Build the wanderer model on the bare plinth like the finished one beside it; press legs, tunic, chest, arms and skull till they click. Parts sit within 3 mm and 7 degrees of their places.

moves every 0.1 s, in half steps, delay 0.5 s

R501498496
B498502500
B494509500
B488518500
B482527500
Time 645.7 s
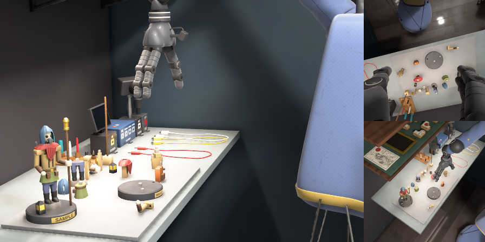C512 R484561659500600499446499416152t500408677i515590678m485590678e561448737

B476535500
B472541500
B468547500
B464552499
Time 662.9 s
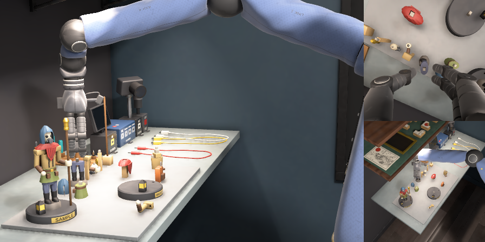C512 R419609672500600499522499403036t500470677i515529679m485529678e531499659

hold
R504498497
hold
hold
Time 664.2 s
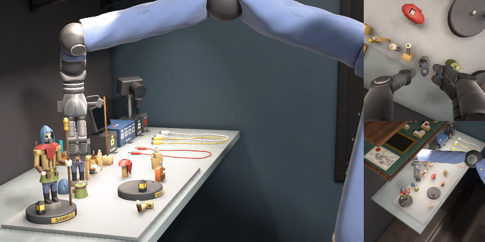C512 R420611672500600499522499403036t500470677i515529679m485529678e531501660

hold
hold
Rt500506500i500495500m500496500
Ri500494500m500495500
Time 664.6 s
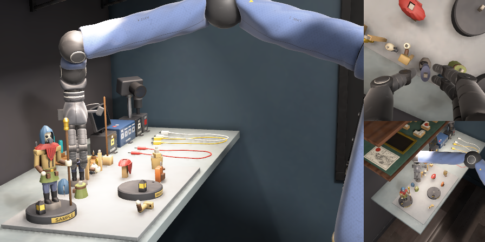C512 R420617672500600499522499403036t500470677i515529679m485529678e530506662

Rt500506500i500494500m500495500
Rt500506500i500494500m500495500
Rt500506500i500494500m500495500
Rt500506500i500494500m500495500
Rt500502499i500494499m500495500
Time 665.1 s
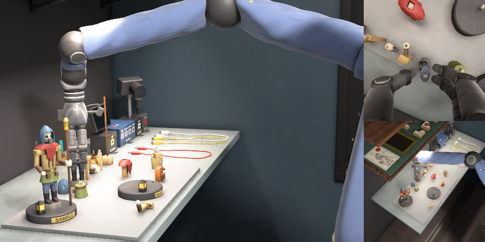C512 R420617672500600499522499403032t500473677i515527679m485527678e530506662

Rt500509496i500493497m500494498
Rt500524488i500482492m500483493
Rt500538479i500472487m500473487
Rt500540476i500469485m500470485
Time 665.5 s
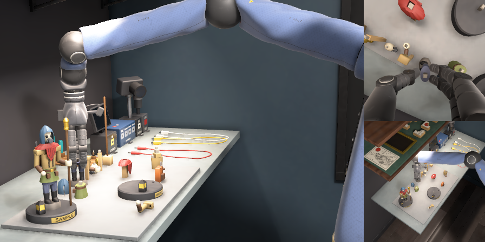C512 R420617672500600499522499403019t500480677i515520679m485522678e530506662

Rm500469485
Rt500538478
Rt500537478i500469485
hold
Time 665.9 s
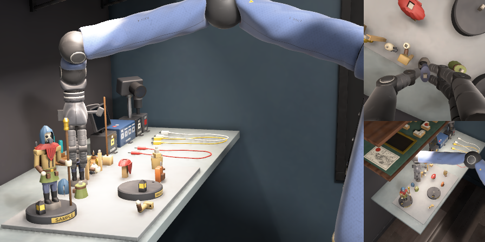C512 R420617672500600499522499403014t500482676i515518678m485520678e530506662

R502494498
R502486498
R503476495502506500500
R513472490502520500500
R524472484500534502500
R539478480500548502500
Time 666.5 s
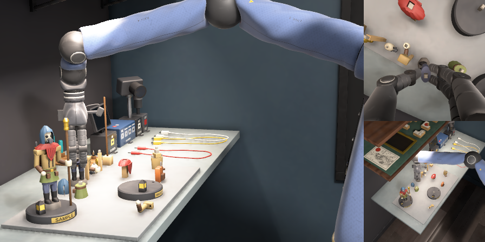C512 R420617672500600499522499403013t500483676i515518678m485520678e530506662

R553480474500558502500i500472486m500467484
R556484467500562502500
R556486467498562502500e539486543
R556490467498564500500e535480531
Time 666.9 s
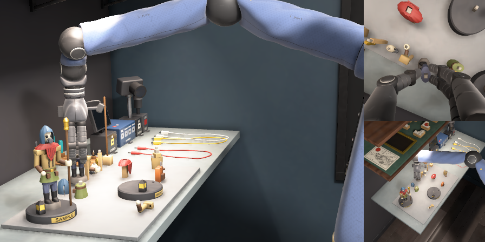C512 R421613671500600500513500401012t500483675i515516677m485520678e533503665

R554488469498564500500e533488531
R552488472498564502500e535484529
R552488472498566502500e535486529
R552486472496566503500e531496530
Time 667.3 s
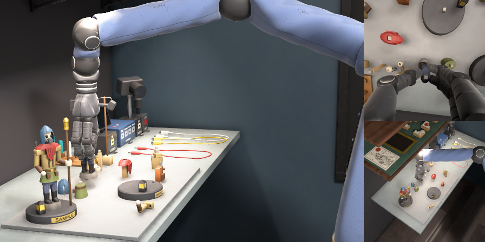C512 R432610666497600501471500404012t500483675i515516677m485520678e544499677

R552486472496566503500e532486523
R554488471496564501500e532486521
R554486471496564501500e531500528
R554492471496564503500e532496525
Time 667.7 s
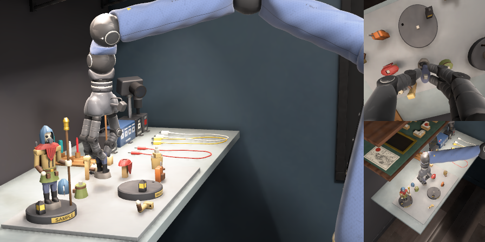C512 R443608660496600502430498429012t500483675i515516677m485520678e552495684

R557496473498564502500e531484517
R553498474498560502500e527494518
R543506477496554503500e520514523
R528512484496540501500
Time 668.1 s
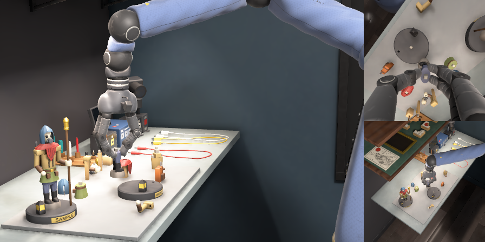C512 R453606655495600502407496464012t500483675i515516677m485520678e558492688

R515512492498524500500
R505508495500512500500
hold
hold
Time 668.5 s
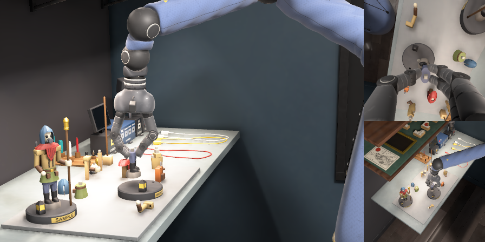C512 R466605649493600503401493514012t500483675i515516677m485520678e567490695

hold
Rt500536479m500466483
R500496498500498500500
R499498496500496498500
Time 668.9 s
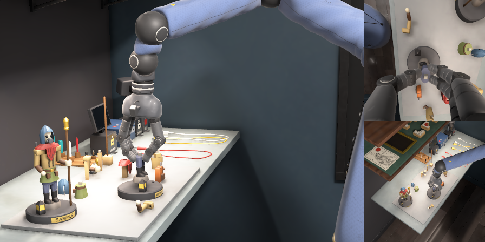C512 R468608648493600503405493530012t500483675i515516677m485520678e567492696

R497502492502492498500
R497504492
R499504496
R502504500
R502504500
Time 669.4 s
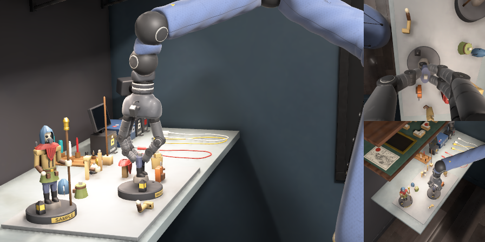C512 R468608648493600502405493530012t500483675i515516677m485520678e567492696

R502504498
hold
R499500496
hold
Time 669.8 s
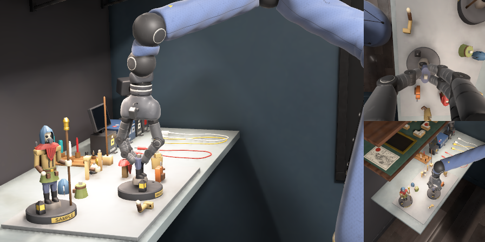C512 R468609647494600503404494527012t500483675i515516677m485520678e566493695

R502498498
hold
R502498498
R500502498
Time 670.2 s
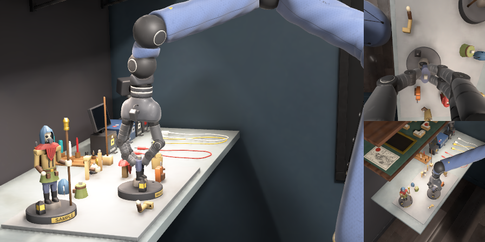C512 R468610647494600503404493527012t500483675i515516677m485520678e565493695

R500506498
R499508496
R501510496
R502514498
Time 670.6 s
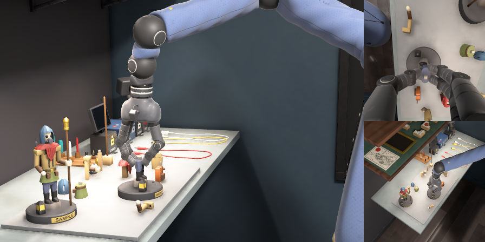C512 R468610647494600503404493527012t500483675i515516677m485520678e565494695

R502520498t500536480m500466482
R502526498t500537478i500471486m500469486
R502530500
R502530500
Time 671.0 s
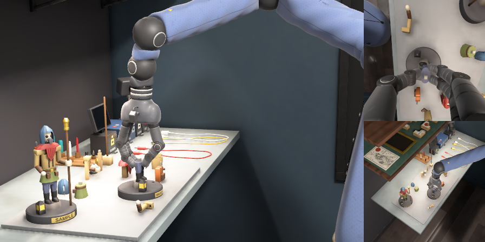C512 R468611647494600503404493527012t500483675i515516677m485520678e565494696

R502530500
Re492512499
hold
hold
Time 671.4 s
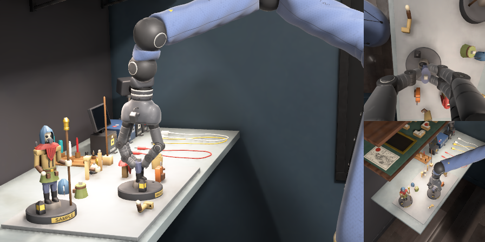C512 R468612647493600503404493527012t500484675i515516677m485521677e565495696

R500520498
R500512498
R502504498
R502498498
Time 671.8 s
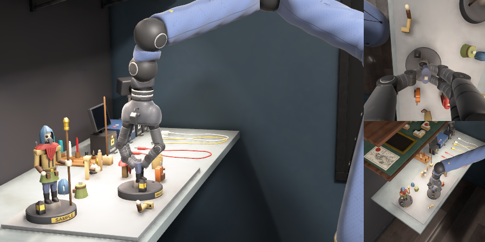C512 R468612647493600503404492527012t500484675i515516677m485521677e565495696

R502494498
R502492498
hold
hold
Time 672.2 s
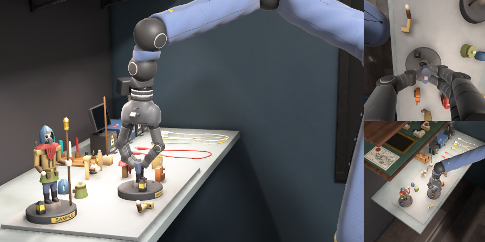C512 R468612647494600503404493527012t500484675i515516677m485521677e565495695

R502496498t500520491i500484494m500483494
Rt500499500i500499500m500499500
Rt500498500i500501500m500501500
Rt500498500i500502500m500502500
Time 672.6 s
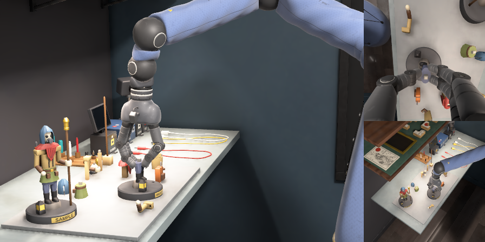C512 R468612647494600503404493527012t500484675i515517677m485521678e565494696

R502496498t500497499i500503499m500503499
R502492498t500492500i500508500m500507500
R501484496t500491501i500509500
R501476496m500503500
R501470496i500503500
R503468495m500499500
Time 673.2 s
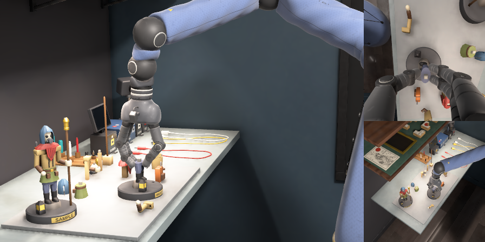C512 R468611647494600503404493527018t500481676i515519678m485524678e565494696

R501478496m500499500
Rt500499500e499494496
hold
hold
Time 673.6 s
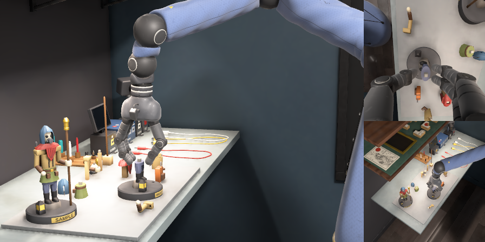C512 R468608647494600503404493527034t500472676i515528678m485529678e566492695

R502492498500498500500t500495500i500504500m500504500
R500486498500492500500t500492500i500508500m500508500
R491484495502482500500m500507500
R479484493502470498500
